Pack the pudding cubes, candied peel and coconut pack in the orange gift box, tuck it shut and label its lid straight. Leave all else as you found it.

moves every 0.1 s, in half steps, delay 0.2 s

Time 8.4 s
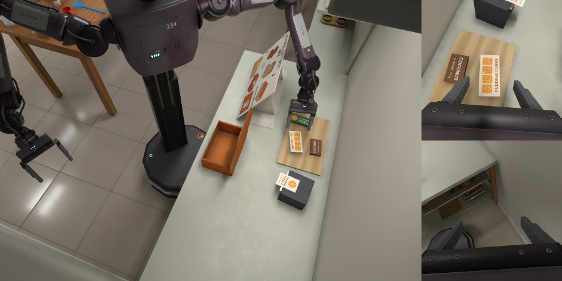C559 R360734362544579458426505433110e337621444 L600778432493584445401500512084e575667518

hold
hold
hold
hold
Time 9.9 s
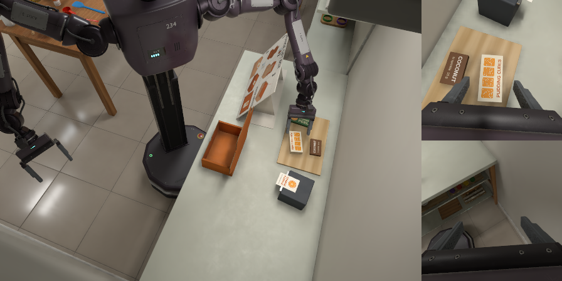C559 R360734362544579458426505433110e337621444 L600783429495584445400500509084e575672514

L498536477500498498466
L499528484
L498520487
L499510494500500500500
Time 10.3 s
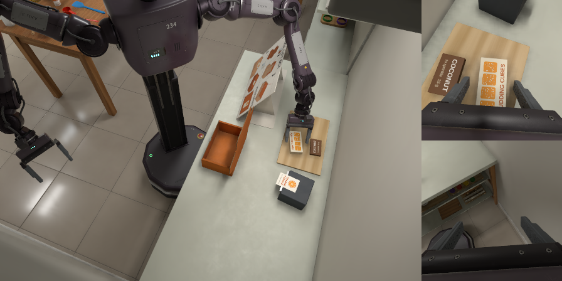C559 R360734362544579458426505433110e337621444 L600792423496584446400500507084e575679508

hold
hold
hold
hold
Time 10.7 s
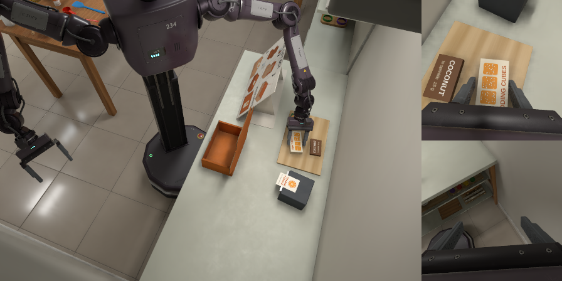C559 R360734362544579458426505433110e337621444 L600793423496584446400500507056e575680506

hold
L498476500
L497454495
L486436477
L471430455498500500500
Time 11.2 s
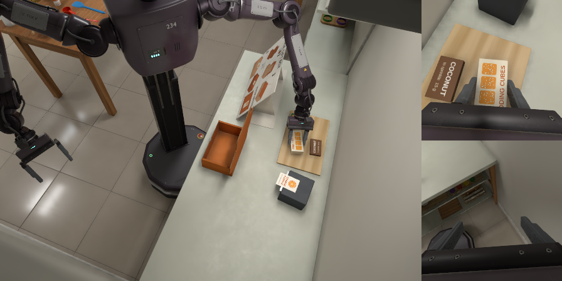C559 R360734362544579458426505433110e337621444 L600788422496584446400500507055e575677508

L464428437498498498500
L457432432
L451434431498500500500
L449436432498500500500e506494475
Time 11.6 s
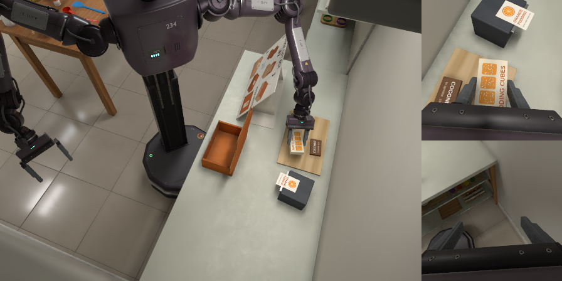C559 R360734362544579458426505433110e337621444 L591771407498583445400501506055e576673508

L444438434
L442438433
L438442435
L436444434498498500500
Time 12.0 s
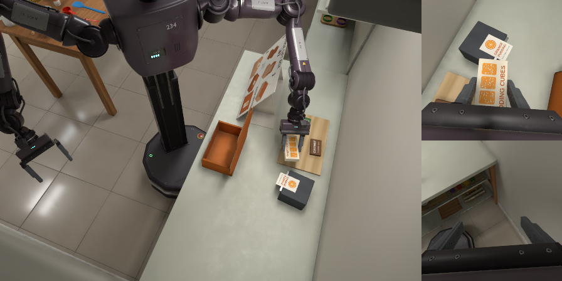C559 R360734362544579458426505433110e337622445 L581760394498583444400502506055e577673502

L431448438
L429450441
L425450443498500498500
L422452446
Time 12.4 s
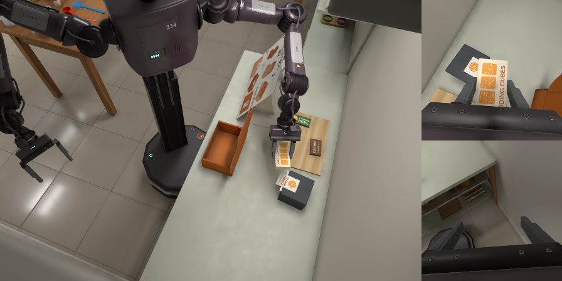C559 R360734362544579458426505433110e337622445 L564747378499583444400502505055e577675492

L417456449
L415460453500498500500
L410464458e482496424
L407468464e478496425
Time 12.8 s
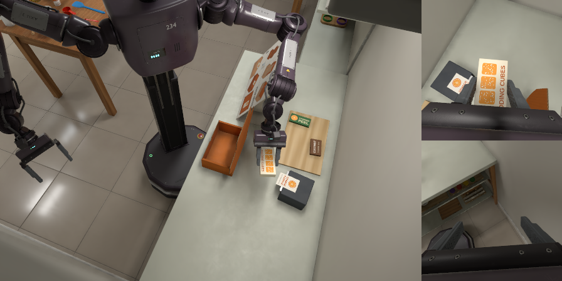C559 R360734362544579458426505433110e337622445 L548739368500582443400503504055e575676477

L403476475500498500500
L399484485
L397492497498498500500
L399504511
